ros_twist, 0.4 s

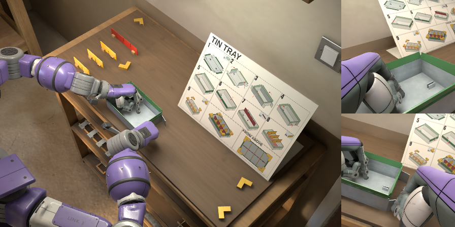R 518 -156 44, 7 35 -93, 100 -4 6, 0, tips 21 44 80, 18 45 123, 6 44 74, -10 40 66. L 586 -49 28, 15 -47 -87, -95 19 -26, 0, tips 21 -44 80, 18 -46 124, 6 -44 74, -10 -40 66. Base. Camera 96 -785 1184, 39 45 -80, 74 -67 -1

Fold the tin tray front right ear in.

right_twist: {linear: {x: 0.040, y: 0.026, z: 0.000}, angular: {x: -0.01, y: 0.00, z: 0.00}}
right_gripper: {position: 0.000}
right_thumb: {thumb_x: 0.000, thumb_y: 0.000, thumb_z: 0.000}
right_index: {index_x: 0.000, index_y: 0.004, index_z: 0.001}
right_middle: {middle_x: 0.000, middle_y: 0.000, middle_z: 0.000}
right_ring: {ring_x: 0.000, ring_y: 0.000, ring_z: 0.000}
left_twist: {linear: {x: 0.000, y: 0.000, z: -0.002}, angular: {x: 0.00, y: 0.00, z: 0.00}}
left_gripper: {position: 0.000}
left_thumb: {thumb_x: 0.000, thumb_y: 0.000, thumb_z: 0.000}
left_index: {index_x: 0.000, index_y: 0.000, index_z: 0.000}
left_middle: {middle_x: 0.000, middle_y: 0.000, middle_z: 0.000}
left_ring: {ring_x: 0.000, ring_y: 0.000, ring_z: 0.000}
cmd_vel: {linear: {x: 0.000, y: 0.000}, angular: {z: 0.000}}
